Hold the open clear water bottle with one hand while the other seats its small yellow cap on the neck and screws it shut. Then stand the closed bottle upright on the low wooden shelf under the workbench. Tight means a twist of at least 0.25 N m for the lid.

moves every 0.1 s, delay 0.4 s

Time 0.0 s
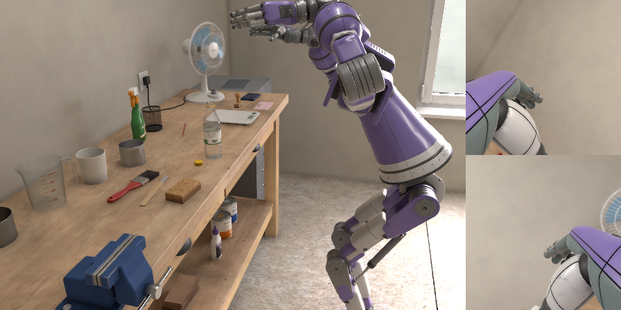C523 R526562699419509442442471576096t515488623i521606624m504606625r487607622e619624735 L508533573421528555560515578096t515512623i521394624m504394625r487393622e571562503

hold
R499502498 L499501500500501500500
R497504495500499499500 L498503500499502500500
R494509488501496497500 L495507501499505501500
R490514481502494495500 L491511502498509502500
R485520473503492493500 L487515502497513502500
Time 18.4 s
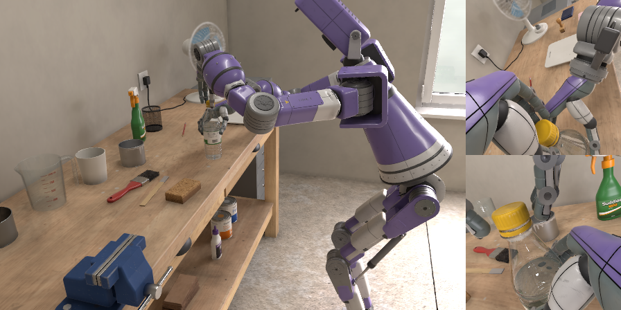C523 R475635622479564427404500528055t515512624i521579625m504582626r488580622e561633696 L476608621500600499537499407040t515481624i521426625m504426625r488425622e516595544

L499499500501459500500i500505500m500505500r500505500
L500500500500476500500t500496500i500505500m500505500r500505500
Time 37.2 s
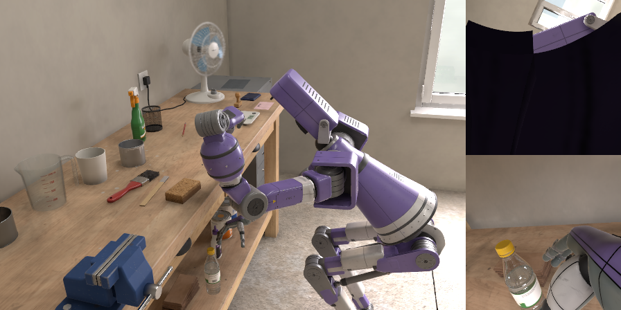C523 R487772642480567428403498525092t515493624i521600626m504600625r487601622e583731709 L493621579487572568438548438054t515487624i521418625m504419625r488418622e504664541

hold
hold
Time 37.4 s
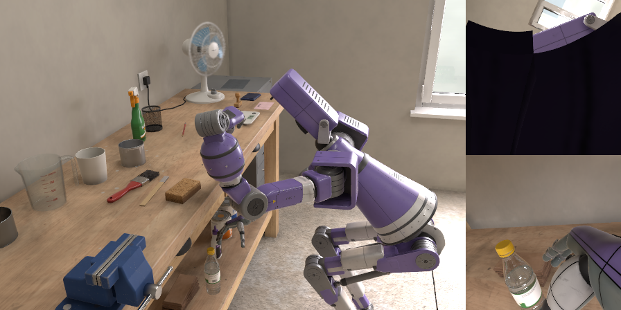C523 R487772642480567428403498525092t515493624i521600626m504600625r487601622e583731709 L493621579487572568438548438054t515487624i521418625m504419625r488418622e504664541

done
